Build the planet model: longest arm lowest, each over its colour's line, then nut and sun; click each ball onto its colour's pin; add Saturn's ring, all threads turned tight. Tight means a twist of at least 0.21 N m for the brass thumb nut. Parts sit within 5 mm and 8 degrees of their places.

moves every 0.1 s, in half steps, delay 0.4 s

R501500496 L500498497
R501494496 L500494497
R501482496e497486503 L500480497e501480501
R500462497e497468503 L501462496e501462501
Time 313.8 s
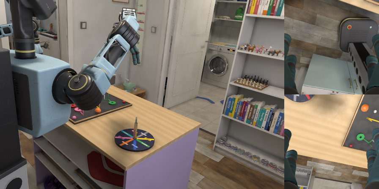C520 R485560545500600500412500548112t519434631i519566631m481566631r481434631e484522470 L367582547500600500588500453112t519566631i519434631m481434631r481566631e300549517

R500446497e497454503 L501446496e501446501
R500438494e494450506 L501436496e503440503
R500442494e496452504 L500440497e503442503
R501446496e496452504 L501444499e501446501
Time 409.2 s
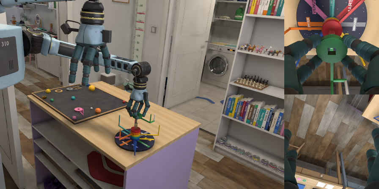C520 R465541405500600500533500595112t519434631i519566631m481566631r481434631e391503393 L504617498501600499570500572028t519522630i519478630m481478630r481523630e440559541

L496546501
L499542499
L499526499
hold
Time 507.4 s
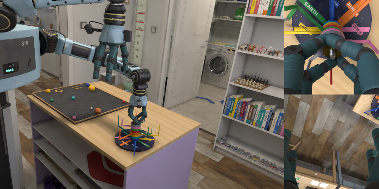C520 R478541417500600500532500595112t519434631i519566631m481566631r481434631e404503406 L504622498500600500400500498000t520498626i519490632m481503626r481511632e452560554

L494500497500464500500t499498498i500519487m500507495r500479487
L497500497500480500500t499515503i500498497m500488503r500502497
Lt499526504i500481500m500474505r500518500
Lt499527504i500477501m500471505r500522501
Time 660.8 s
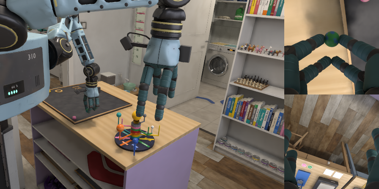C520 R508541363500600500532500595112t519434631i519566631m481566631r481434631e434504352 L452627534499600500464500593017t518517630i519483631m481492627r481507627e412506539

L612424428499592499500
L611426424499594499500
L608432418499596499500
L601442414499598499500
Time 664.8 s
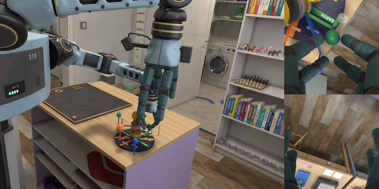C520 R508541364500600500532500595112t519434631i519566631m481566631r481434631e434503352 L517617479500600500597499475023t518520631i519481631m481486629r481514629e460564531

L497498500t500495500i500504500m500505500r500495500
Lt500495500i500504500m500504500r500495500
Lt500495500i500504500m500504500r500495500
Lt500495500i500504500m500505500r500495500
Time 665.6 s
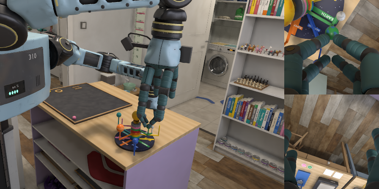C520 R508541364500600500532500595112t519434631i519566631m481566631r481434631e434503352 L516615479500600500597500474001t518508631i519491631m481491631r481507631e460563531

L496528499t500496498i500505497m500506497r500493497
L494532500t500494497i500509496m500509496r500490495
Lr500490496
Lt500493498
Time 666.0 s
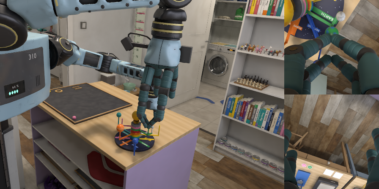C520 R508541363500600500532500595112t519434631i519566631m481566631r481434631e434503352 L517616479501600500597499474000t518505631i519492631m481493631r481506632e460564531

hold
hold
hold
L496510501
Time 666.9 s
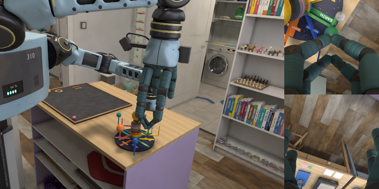C520 R508541363500600500532500595112t519434631i519566631m481566631r481434631e434504352 L517616478501600501597499474000t519506631i519493630m481493631r481505632e460564530

Lt500508500
Li500496500r500505500
Lm500498500
L499500499
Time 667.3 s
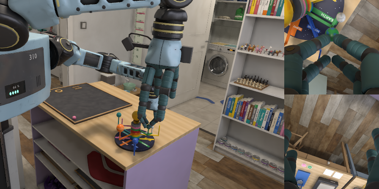C520 R508541364500600500532500595112t519434631i519566631m481566631r481434631e434503352 L516616479501600500597499474013t519515631i519486631m481486631r481513631e460563531

L497510497
L497522497
L496526499
L497522500
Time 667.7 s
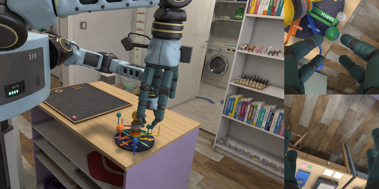C520 R508541364500600500532500595112t519434631i519566631m481566631r481434631e434503352 L516616479500600500597500474024t519520631i519480631m481480631r481520631e460563531

L497514500
hold
hold
Lt500495500i500505500m500505500r500495500
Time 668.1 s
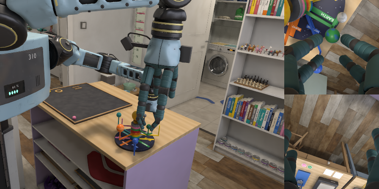C520 R508541363500600500532500595112t519434631i519566631m481566631r481434631e434503352 L516619479500600500597500474024t519520631i519480631m481480631r481520631e459564531

hold
Lt499500500i500505500m500505500r500495500
Lt500498499i500501499m500502499r500499499
L497498500t500495498i500506498m500505498r500495498
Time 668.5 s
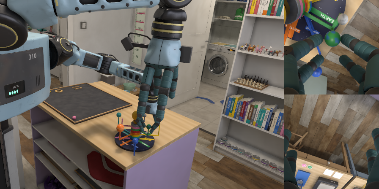C520 R508541364500600500532500595112t519434631i519566631m481566631r481434631e434503352 L516621479500600500597500474024t519520631i519480631m481480631r481520631e459565531

Lt500491497i500511496m500510496r500491496
Lt500490497i500513496m500511496r500489496
L497494500
L497492500i500513495
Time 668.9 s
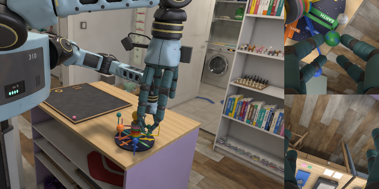C520 R508541364500600500532500595112t519434631i519566631m481566631r481434631e434503352 L516621479500600500597500474020t519519631i519483631m481485631r481515630e459565531

hold
Lt500490497
hold
hold
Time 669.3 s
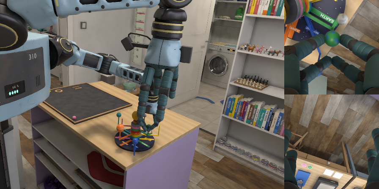C520 R508541364500600500532500595112t519434631i519566631m481566631r481434631e434503352 L517620479500600499597500474017t518518631i519484631m481493628r481507627e459565531

Lt500495499i500506498m500501500r500499500
Lt500500499i500501500m500499500r500501500
Lt500502500i500498500m500498500r500502500
Lt500504500i500496500m500496500r500504500
Lt500505500i500494500m500491501r500509501
Li500495500m500489502r500511502
Lt500501500i500497500m500490503r500510503
Lm500493502r500507502
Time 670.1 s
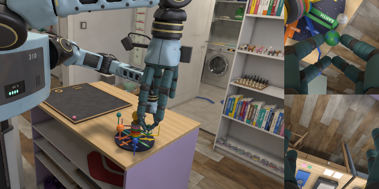C520 R508541364500600500532500595112t519434631i519566631m481566631r481434631e434503352 L516620479500600499597499474022t518520631i519482631m481492628r481509628e459564531

L496476499t500501500i500498500m500494502r500506502
L494438503t500501500m500495501r500504501
L482410521499504501500
L461402549494510506500m500498500
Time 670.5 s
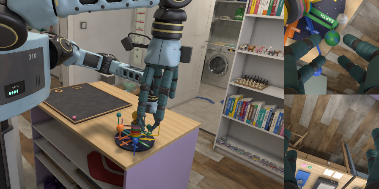C520 R508541364500600500532500595112t519434631i519566631m481566631r481434631e434503352 L517620479500600500597500474030t518523631i519477631m481481630r481520630e459564531

L440420576492514509500r500501500
L420446593489518511500
L406472599489520511500
L398494596487520513500e390346532
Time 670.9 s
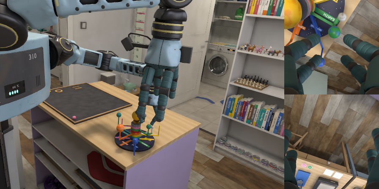C520 R508541363500600500532500595112t519434631i519566631m481566631r481434631e434503352 L514607483500600498596500472032t518524631i519476631m481476631r481523631e457558535

L392510590486518511500e395370510
L389522582487518510500e401402498
L385532578487518510500
L382538572487518510500
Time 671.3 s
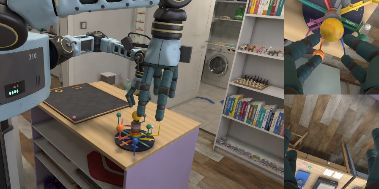C520 R508541364500600500532500595112t519434631i519566631m481566631r481434631e434504352 L499601500493599492592503461032t518524631i519476631m481476631r481524631e439532545

L381542568486516509500
L379546561487516507500
L379548555489516506500
L377550548490516507500
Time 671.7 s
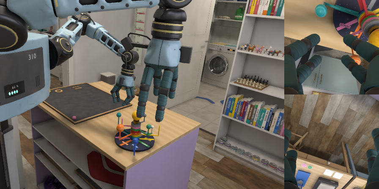C520 R508541363500600500532500595112t519434631i519566631m481566631r481434631e434504352 L479606514486598485586505450032t518524631i519476631m481476631r481524631e422516544

L377552545490514507500e457492492
L376554544490514507500e463500495
L375556540489514506500e467504496
L375556537489514506500e476508499
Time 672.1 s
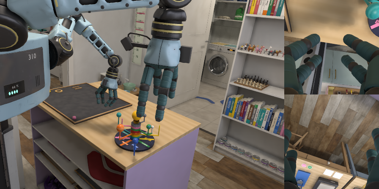C520 R508541364500600500532500595112t519434631i519566631m481566631r481434631e434504352 L457615524481596479581503441032t518524631i519476631m481476631r481524631e411511541

L376558533490512504500e482514502
L376558530492512506500e483520506
L398548524493510504500e490520507
L439528513e497512506
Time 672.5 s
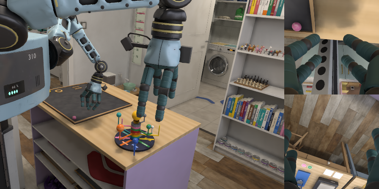C520 R508541364500600500532500595112t519434631i519566631m481566631r481434631e434504352 L435625532476593474576501435032t518524631i519476631m481476631r481524631e404511540

L475510506e500504503
L494500500501502501500
hold
hold
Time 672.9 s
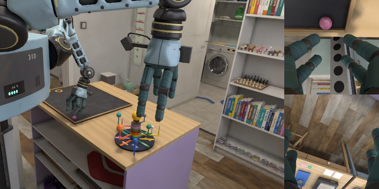C520 R508541364500600500532500595112t519434631i519566631m481566631r481434631e434504352 L417634536472591470572499430032t518524631i519476631m481476631r481524631e401514541

hold
hold
hold
L499500499
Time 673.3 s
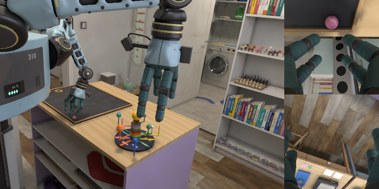C520 R508541363500600500532500595112t519434631i519566631m481566631r481434631e434504352 L416634536471591471571500430032t518524631i519476631m481476631r481524631e402514541

hold
hold
L499500499
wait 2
L499524501
L499546501
L500548503
L499534501
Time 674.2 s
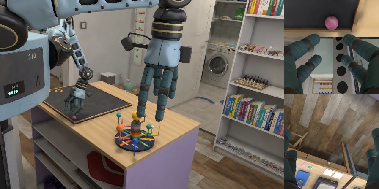C520 R508541364500600500532500595112t519434631i519566631m481566631r481434631e434504352 L416635536471591471571500430032t518524631i519476631m481476631r481524631e402515542

L499518499
hold
hold
hold
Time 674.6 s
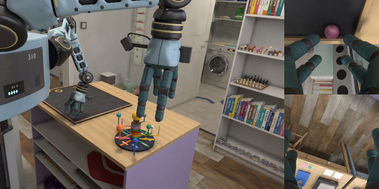C520 R508541364500600500532500595112t519434631i519566631m481566631r481434631e434504352 L417642537471591471571500430032t518524631i519476631m481476631r481524631e406520545

L497502500t500494500i500506500m500506500r500494500
Lt500497499i500502499m500503499r500498499
Lt500495499i500508498m500508498r500493498
Lt500492497i500514496m500512496r500488496
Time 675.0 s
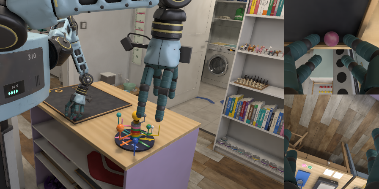C520 R508541363500600500532500595112t519434631i519566631m481566631r481434631e434504352 L417643537472591471571500430032t518524631i519476631m481476631r481524631e407521545

Lt500492498i500515496m500513496r500487496
Lt500493498
L499492499i500507498m500504499r500496499
L497458497t500494499i500508498m500502500r500497500
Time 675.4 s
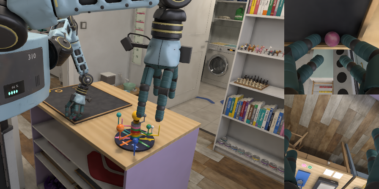C520 R508541363500600500532500595112t519434631i519566631m481566631r481434631e434504352 L417643537472591471571500430025t518520630i519479630m481482630r481519630e407521545

L497426497t500497500i500505499m500497502r500502502
L496434499t500498500i500504499m500496502r500504502e463456472
L497464497t500497499i500506498m500498501r500503501
Lt500495499i500507498m500501500r500500499
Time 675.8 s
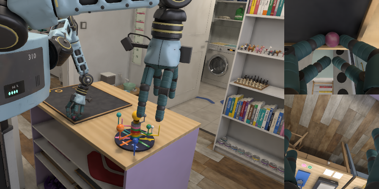C520 R508541364500600500532500595112t519434631i519566631m481566631r481434631e434504352 L417642537471591471571500430017t518517630i519484630m481492627r481508627e406519544

Lt500498499i500503499m500497500r500503500
L499500501t500499500m500497501r500503501
Li500502499
Lt500497499i500504499m500500501r500500501
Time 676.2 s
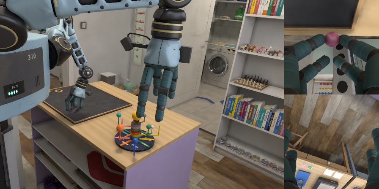C520 R508541363500600500532500595112t519434631i519566631m481566631r481434631e434504352 L416633537472592471571500430017t518517630i519484630m481490629r481511629e401513541

hold
Lm500501500
L523492500500510497500i500505499
L566476498503526494500
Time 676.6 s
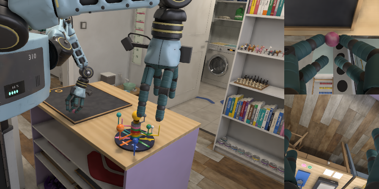C520 R508541364500600500532500595112t519434631i519566631m481566631r481434631e434504352 L417633537471591471571500430018t518518631i519483630m481487629r481513629e401513541

L603464495503540491500
L621458487504548490500t500496499i500506498m500501499r500499499
L624460479503552491500i500507498m500503499r500497499e541514515
L624460470504556493500t500495499i500508498m500504499r500496499e547524518
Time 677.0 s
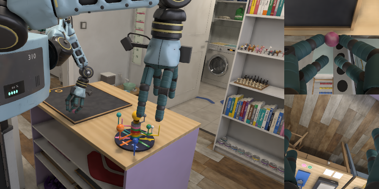C520 R508541364500600500532500595112t519434631i519566631m481566631r481434631e434504352 L419632537471592472569499427017t518517630i519483630m481488630r481512629e402513541

L621462462504558493500t500494499i500510497m500504499r500496499e554532519
L620462452504560496500t500493498i500511496m500504498r500496498e565540519
L614462438504562499500t500492497i500512495m500504498r500496498e577550519
L608464427503564500500e586562515
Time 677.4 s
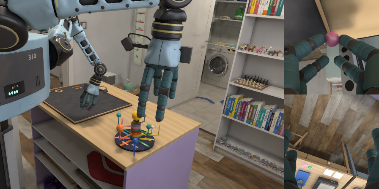C520 R508541363500600500532500595112t519434631i519566631m481566631r481434631e434504352 L441625535469594483544499410017t518517630i519484630m481489629r481511629e410515543

L599464415501566504500t500491497i500513495m500504499r500496499e593576510
L588464404501564507500
L578464394500564508500
L567464386502562510500
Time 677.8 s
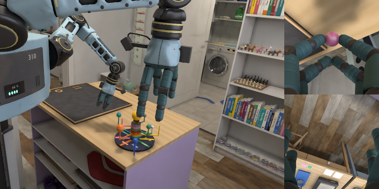C520 R508541364500600500532500595112t519434631i519566631m481566631r481434631e434504352 L463618526467594499507501400016t518516630i519484630m481493627r481507627e423523546

L550470403502550510500
L526482442
L507494476
Lt500493498i500512496m500501499r500499499
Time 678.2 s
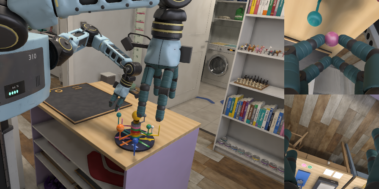C520 R508541364500600500532500595112t519434631i519566631m481566631r481434631e434504352 L479611509465593513466501406016t518516630i519484630m481493628r481507628e442540545

Lt500496499i500508498m500498501r500502501
Lt500497499i500506498m500496501r500504501
Lm500497501
L499498499r500502501
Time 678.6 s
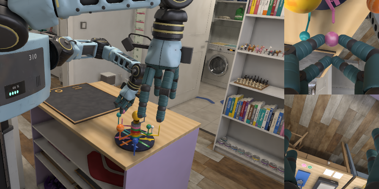C520 R508541363500600500532500595112t519434631i519566631m481566631r481434631e434504352 L484609499464591520451500413016t518516630i519484630m481493628r481507628e449547542

L499510499
L499528496
L499542496
L499540496
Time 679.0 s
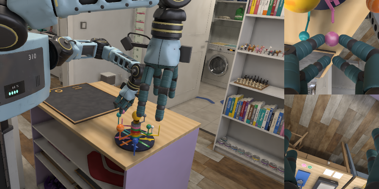C520 R508541363500600500532500595112t519434631i519566631m481566631r481434631e434504352 L484609499464591520451500413017t518517631i519484631m481490629r481510629e449548542

L497530497
hold
hold
hold
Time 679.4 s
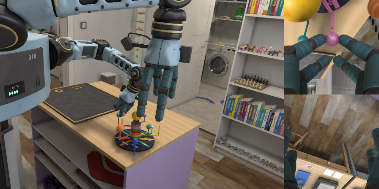C520 R508541364500600500532500595112t519434631i519566631m481566631r481434631e434504352 L484614499464591520451500413017t518517631i519484631m481490629r481510629e450550541

Lt500497499i500505498
Lt500499500i500502500
Lt500501500i500499500m500499500r500501500
Lt500503500i500497500m500497500r500503500
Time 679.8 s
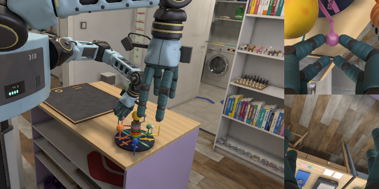C520 R508541364500600500532500595112t519434631i519566631m481566631r481434631e434504352 L484617499464591520451500413017t518517631i519484631m481490629r481510629e450550541

Lm500497500
hold
L497496500m500495501r500505501
L494482500m500494501r500506501
L494466500t500496500i500504500m500500502r500499502
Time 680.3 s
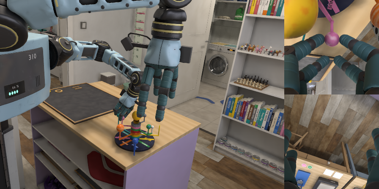C520 R508541364500600500532500595112t519434631i519566631m481566631r481434631e434504352 L484617499465591520451500413022t518519631i519481631m481488629r481512629e450550541

L494468500r500498501
L496480499t500496500i500504500m500502501
L497492500t500496500i500504500m500504500r500496500
Lt500496500i500504500m500505500r500496500
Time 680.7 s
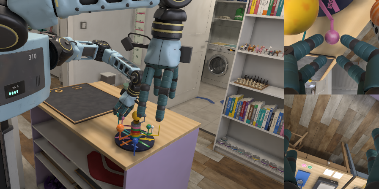C520 R508541364500600500532500595112t519434631i519566631m481566631r481434631e434504352 L484614499465591520451500413022t518519631i519481631m481484630r481516630e450549541

Lt500496500i500504500r500496500
Lt500496500i500504500m500504500r500496500
Lt500496500i500504500m500505500r500496500
Lt500496500i500504500r500496500
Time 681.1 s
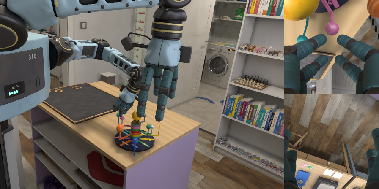C520 R508541364500600500532500595112t519434631i519566631m481566631r481434631e434504352 L484612499465591520451500413010t518513631i519487631m481489631r481511631e449548541

Lt500496500i500504500m500504500r500495500
L497500497t500496500i500504500m500503500
L497508497t500496500i500504500
L496518499t500491496i500514493m500516492r500484492
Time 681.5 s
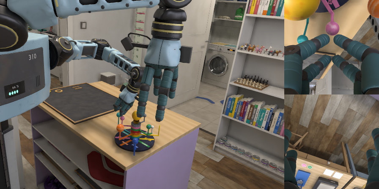C520 R508541364500600500532500595112t519434631i519566631m481566631r481434631e434504352 L483612499464591520451500413001t518508631i519491631m481493631r481508631e449548541

L497526500t500485492i500523487m500525486r500476486
L497530500t501491496i500515493m500517492r500484492
L499530501500502500500t501495498i500509496m500510496r500491496
L499528501
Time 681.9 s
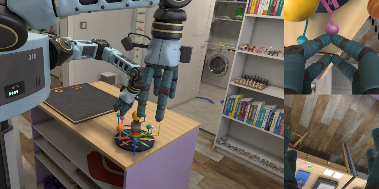C520 R508541363500600500532500595112t519434631i519566631m481566631r481434631e434504352 L483613499465591520451500413000t518506631i519493631m481494632r481506632e450549541

hold
hold
hold
L499510504
